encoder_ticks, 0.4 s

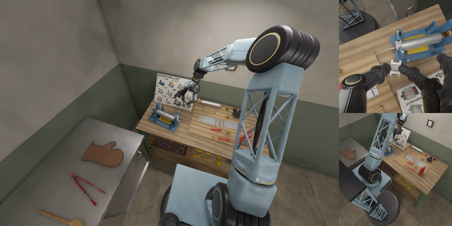R joints -2 40 24 92 4 66 -41, 652 291 1124, -34 19 -92, 48 88 0, 15, tips 0 -21 175, 30 95 176, 0 16 178, -30 95 176. Torso joints 632. Base. Head 17 52. Camera 13 248 1775, 59 17 -79, 29 -96 1
2031,2500,2317,3095,2091,2794,1577,15,0,-21,175,30,95,176,0,16,178,-30,95,176,632,0,0,2048,2237,2635

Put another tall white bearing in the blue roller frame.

1913,2545,2328,2980,2080,2848,1631,0,0,-15,174,30,94,177,0,6,174,-30,94,176,631,0,0,2048,2235,2635
